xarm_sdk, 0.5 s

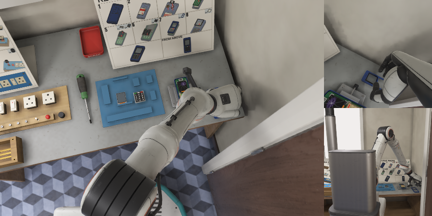R 573 -373 37, 20 3 -98, 23 -97 1, 24, tips 24 35 155, 24 99 157, 9 62 106, -14 58 94, -30 55 84. Camera 230 -174 1054, 29 1 -96, 0 -100 -1
arm.set_servo_cartesian([573.0, -372.7, 37.4, 179.1, -11.8, 13.5])
arm.set_gripper_position(152)
arm.move_thumb(23.8, 34.6, 155.3)
arm.move_index(23.7, 98.7, 156.6)
arm.move_middle(8.7, 62.0, 105.5)
arm.move_ring(-14.2, 57.6, 93.8)
arm.move_little(-30.0, 54.9, 84.4)

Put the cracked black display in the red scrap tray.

arm.set_servo_cartesian([613.9, -276.7, 59.2, 179.4, -4.4, 13.1])
arm.set_gripper_position(124)
arm.move_thumb(24.0, 37.7, 153.9)
arm.move_index(23.9, 94.9, 155.5)
arm.move_middle(8.6, 61.9, 106.0)
arm.move_ring(-14.2, 57.6, 93.0)
arm.move_little(-30.0, 55.9, 84.6)
